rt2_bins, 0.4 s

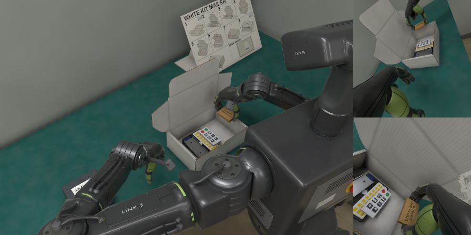R 434 -95 117, 1 -9 -100, 98 20 0, 55, tips 15 12 124, 24 81 125, 7 82 125, -10 43 56, -22 42 51. L 334 247 121, -1 -3 -100, -69 73 -1, 67, tips 15 -6 125, 24 -88 126, 6 -88 126, -10 -41 66, -21 -39 59. Base. Camera -245 493 989, 61 -34 -71, -49 -87 0

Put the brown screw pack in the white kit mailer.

0 124 144 70 126 128 121 148 129 127 129 128 128 128 127 128 128 128 128 128 128 128 128 128 128 128 128 128 128 77 128 128 128 128 128 128 128 128 128 128 128 128 128 128 128 128 128 128
